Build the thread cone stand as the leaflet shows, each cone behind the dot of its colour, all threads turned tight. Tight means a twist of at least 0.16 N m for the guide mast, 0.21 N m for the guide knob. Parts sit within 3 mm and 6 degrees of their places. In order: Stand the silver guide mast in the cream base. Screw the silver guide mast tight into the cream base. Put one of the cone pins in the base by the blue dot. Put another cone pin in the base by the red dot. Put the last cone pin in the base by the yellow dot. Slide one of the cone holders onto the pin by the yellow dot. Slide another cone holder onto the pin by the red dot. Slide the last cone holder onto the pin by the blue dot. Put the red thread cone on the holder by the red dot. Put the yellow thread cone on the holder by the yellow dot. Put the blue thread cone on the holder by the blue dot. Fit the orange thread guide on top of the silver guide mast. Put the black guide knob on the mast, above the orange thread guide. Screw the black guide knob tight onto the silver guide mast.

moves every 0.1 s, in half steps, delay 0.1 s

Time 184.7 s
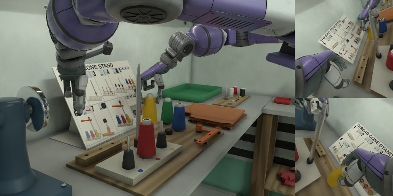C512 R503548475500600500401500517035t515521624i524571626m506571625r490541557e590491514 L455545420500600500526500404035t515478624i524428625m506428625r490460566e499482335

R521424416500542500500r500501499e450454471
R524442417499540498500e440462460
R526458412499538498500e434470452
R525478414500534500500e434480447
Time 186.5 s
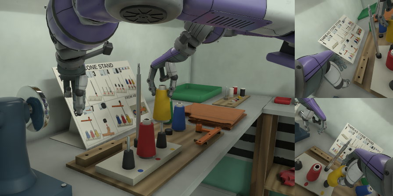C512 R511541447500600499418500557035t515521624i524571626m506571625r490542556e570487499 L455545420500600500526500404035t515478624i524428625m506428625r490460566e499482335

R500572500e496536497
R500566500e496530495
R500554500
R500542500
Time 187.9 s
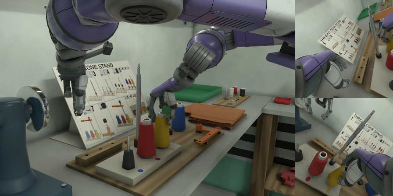C512 R511560447500600499418500557035t515521624i524571625m506571625r490542556e569497498 L455545420500600500525500403035t515478624i524428625m506428625r490460566e498482335

Rt500499500i500501500m500501500 L500500500500530500500
R500500500t500499500i500502500m500502500 L500500500500540500500
R500490500t500498500i500502500m500503500 L497500499500546500500
R501478502t500497500i500503500m500503500 L500500500500544500500
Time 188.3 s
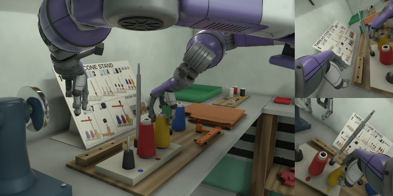C512 R511560447500600499418500557040t515519625i524573626m506574625r490542556e569496498 L455545420500600500500500400035t515478624i524428625m506428625r490460566e497485339

R503464512500496500500t500495500i500506500m500505500r500499503 L500500500500532500500
R510456524500492500500t500497500r500499505 L500500500500520500500
R518462551500482500500i499503500r500499505e556466551 L500500500
R528476575500474500500r500499506e583470566
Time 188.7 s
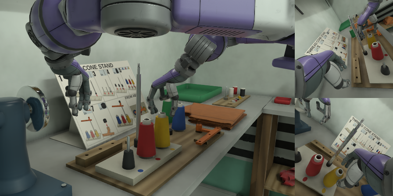C512 R513552452500600499414500551049t515515625i524579626m506578625r490541561e574491503 L455545420500600500484500401035t515478624i524428625m506428625r490460566e496487342

R536490596500468500500e609480574
R539496603500464500500e625488570
R538496606500464500500r500500501e628488558
R538498606499464498500r500500501
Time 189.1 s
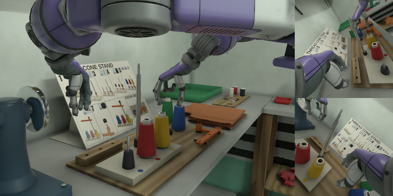C512 R521551472499600499404500529049t515515625i523579626m506579625r490540565e598488517 L455545420500600500484500401035t515478624i524428625m506428625r490460566e496487342

R539498603499464498500
R539500603502462499500 L500498500500502500500
R535512594502464499500
R528524580500468500500
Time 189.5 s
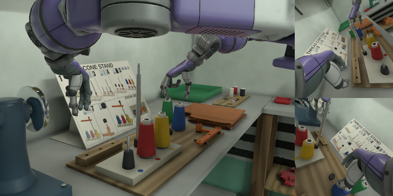C512 R528551493500600500400500504049t515515625i523579626m506579625r490540566e620488522 L455545420500600500483500401035t515478624i524428625m506428625r490460566e496487342

R519530557500474500500e534502501
R513526536502482499500
R505514515
hold
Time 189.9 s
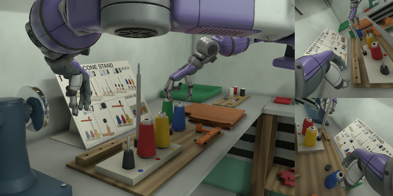C512 R531556501500600500400500491049t515515625i523579626m506579625r490540566e625488522 L455545420500600500483500401035t515478624i524428625m506428625r490460566e496487342

R500502500
hold
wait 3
R500502500
R500508500
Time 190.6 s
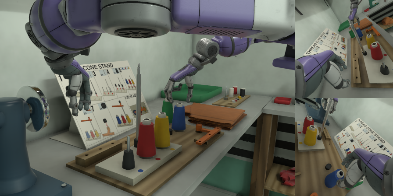C512 R531556501500600500400500491049t515515625i523579626m506579625r490540566e625488522 L455545420500600500483500401035t515478624i524428625m506428625r490460566e496487342

R500520500
R500530500500498500500
R500536500
R500534500
